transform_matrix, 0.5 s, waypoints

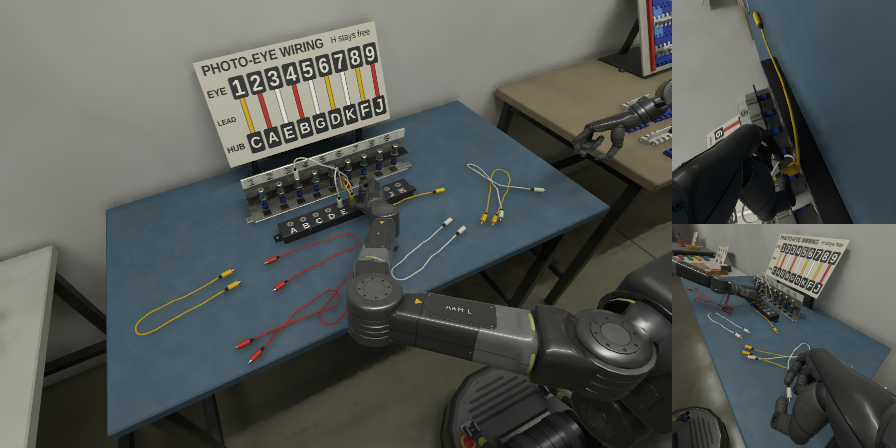R 432 -274 161, -27 39 -88, 82 57 0, 9, tips 17 30 107, 18 64 107, 7 44 74, -10 40 66, -21 39 60. L 693 297 52, 80 43 -41, -48 88 -1, 9, tips 15 -29 106, 18 -63 107, 6 -44 65, -10 -42 57, -22 -40 52. Base. Camera -7 620 785, 63 -23 -74, -40 -91 -6
right matrix: -0.506 0.820 -0.267 0.432 0.722 0.572 0.389 -0.274 0.471 0.004 -0.882 0.161; gripper: 0.009; thumb: 0.017 0.030 0.107; index: 0.018 0.064 0.107; middle: 0.007 0.044 0.074; ring: -0.010 0.040 0.066; little: -0.021 0.039 0.060
left matrix: -0.358 -0.476 0.804 0.693 -0.200 0.880 0.432 0.297 -0.912 -0.006 -0.410 0.052; gripper: 0.009; thumb: 0.015 -0.029 0.106; index: 0.018 -0.063 0.107; middle: 0.006 -0.044 0.065; ring: -0.010 -0.042 0.057; little: -0.022 -0.040 0.052
base: 0.000 0.000 0.000

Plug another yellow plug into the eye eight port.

right matrix: -0.506 0.820 -0.266 0.431 0.723 0.572 0.388 -0.274 0.470 0.004 -0.882 0.161; thumb: 0.017 0.029 0.106; index: 0.018 0.065 0.107; little: -0.022 0.039 0.060
left matrix: -0.467 -0.592 0.657 0.623 -0.462 0.797 0.390 0.236 -0.754 -0.121 -0.645 0.093; thumb: 0.017 -0.030 0.106; index: 0.018 -0.064 0.107; middle: 0.006 -0.044 0.074; ring: -0.010 -0.039 0.064; little: -0.021 -0.040 0.059
